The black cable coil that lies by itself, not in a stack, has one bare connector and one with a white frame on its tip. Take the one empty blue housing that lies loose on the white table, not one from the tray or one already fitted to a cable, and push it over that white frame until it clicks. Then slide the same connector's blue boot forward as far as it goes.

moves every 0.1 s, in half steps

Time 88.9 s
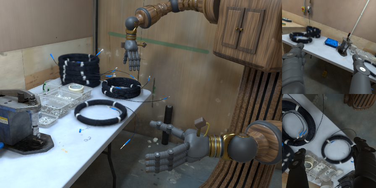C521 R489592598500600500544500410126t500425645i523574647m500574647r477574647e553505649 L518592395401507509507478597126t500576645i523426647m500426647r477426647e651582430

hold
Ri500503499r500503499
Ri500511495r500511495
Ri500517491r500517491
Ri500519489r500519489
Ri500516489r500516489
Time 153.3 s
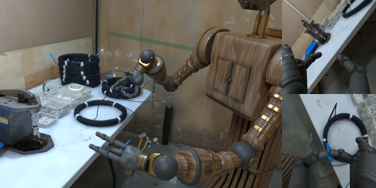C521 R489620548458589485423474558000t500489629i523577645m500507631r477584643e555621610 L483632435420524555550577539039t500530644i523399631m500472646r477400631e606628441

R502490557532462500500
R495496550530462502500
R486502541530462502500
R481506534532462504500
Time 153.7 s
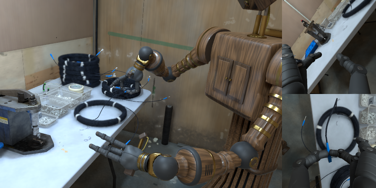C521 R487620559460591494411462525000t500489629i523577645m500507631r477584643e553610624 L483632435420524555550577539039t500530644i523399631m500472646r477400631e606628441

R480508532532462504500
R480508532530462504500
R480508532530462502500
R481506534532462500500
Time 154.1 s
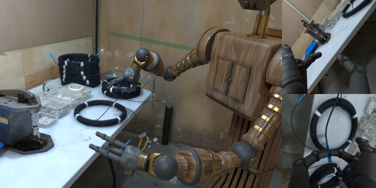C521 R483622566458591503410459488000t500489629i523577645m500507631r477584643e553608625 L483632435420524555550577539039t500530644i523399631m500472646r477400631e606628441

R481506534532462500500
R481506534531462498500
R482506532531462496500
R480512532529460494500m500488491
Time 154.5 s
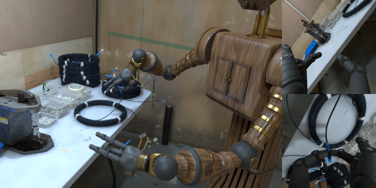C521 R478624574458590512418468452000t500489629i523577645m500507631r477584643e553607626 L483632435420524555550577540039t500530644i523399631m500472646r477400631e606628441

R472520527524460489500 L502498500
R461530519518460484500
R450538511513458478500 L496500501
R449544505509458477500
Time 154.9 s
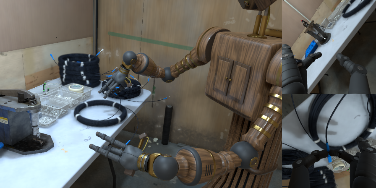C521 R469631578468594512435487425000t500489629i523577645m500507631r477584643e550610621 L483632435420524555550577539039t500530644i523399631m500472646r477400631e606628441

R452544496506456483500
R457540488506452489500
R462538483503450494500
R468542482502452498500
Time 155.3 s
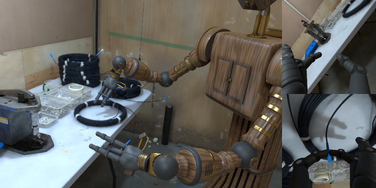C521 R459641575473596504465494406000t500489629i523577645m500507630r477584643e546614611 L483632435420524555550577539039t500530644i523399631m500472646r477400631e606628441

R475554489504456501500 L500500500
R480558495506462501500
R488552498506470501500
R492540501505480495500
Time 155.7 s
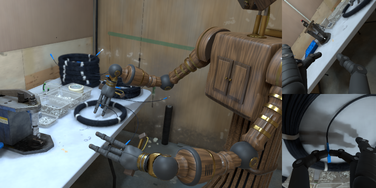C521 R456653574474596500491498400000t500489629i523577645m500507630r477584643e547618607 L483632435420524555550577539039t500530644i523399631m500472646r477400631e606628441

R494528503502490472500
R494518503500498454500
R504514497499510460500
R519510493500526482500
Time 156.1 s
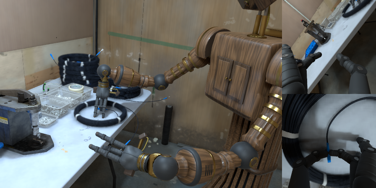C521 R456656573500600498488498401000t500489629i523578644m500507630r477584643e537614596 L483632435420524555550577540039t500530644i523399631m500472646r477400631e606628441

R523510493503528496500
R518512498504520501500
R512512500504512501500
R506510497
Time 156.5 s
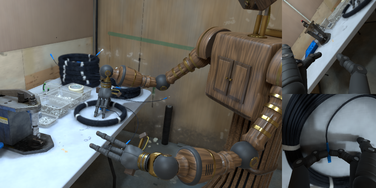C521 R459656573499600497475497403000t500489629i523580643m500507630r477585642e540616598 L483632436420524555550577539039t500530644i523399631m500472646r477400631e606628441

hold
R503510496506500499500
hold
R502510498
